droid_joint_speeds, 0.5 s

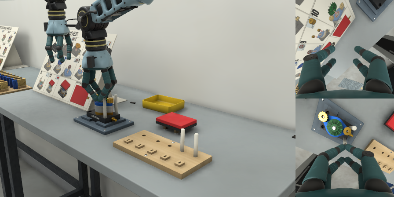R joints 72 36 -111 117 -121 71 -30, 332 -99 996, 4 -2 -100, 49 -87 4, 0, tips 18 -6 132, 19 8 132, -19 7 131, -19 -7 131. L joints 80 57 -104 122 -107 74 -74, 374 191 1069, 0 0 -100, -79 -61 0, 44, tips 19 30 131, 19 -30 131, -19 -31 131, -19 30 131. Torso joints 929. Base. Camera -198 -835 1258, 67 68 -29, 71 -70 -1

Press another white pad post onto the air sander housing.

[-0.03, -0.02, -0.01, -0.05, -0.03, -0.03, -0.01, 1.00, 0.000, 0.017, -0.008, 0.000, -0.023, -0.013, 0.000, -0.022, -0.012, 0.000, 0.022, -0.011, 0.00, 0.00, 0.00, 0.00, 0.00, 0.00, 0.00, 0.61, 0.000, 0.000, 0.000, 0.000, 0.000, 0.000, 0.000, 0.000, 0.000, 0.000, 0.000, 0.000, 0.000, 0.000, 0.000, 0.000]
